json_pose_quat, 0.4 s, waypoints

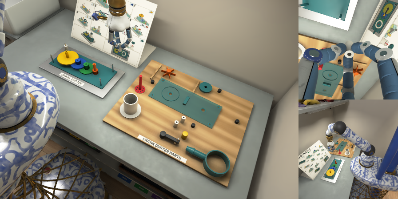R 525 -97 168, 1 -1 -100, 98 -21 1, 11, tips 0 -12 147, 13 7 146, -12 7 147. Base. Camera -101 -532 785, 56 24 -79, 48 -87 7
{"arm": {"position": [0.525, -0.097, 0.168], "rotation": [0.007, 0.777, 0.629, 0.002], "gripper": 0.011, "thumb": [0.000, -0.012, 0.147], "index": [0.013, 0.007, 0.146], "middle": [-0.012, 0.007, 0.147]}, "base": [0.000, 0.000, 0.000]}

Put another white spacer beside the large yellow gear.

{"arm": {"position": [0.460, 0.055, 0.154], "rotation": [0.000, 0.871, 0.492, -0.002], "gripper": 0.000, "thumb": [0.000, -0.009, 0.146], "index": [0.009, 0.005, 0.145], "middle": [-0.008, 0.004, 0.145]}}
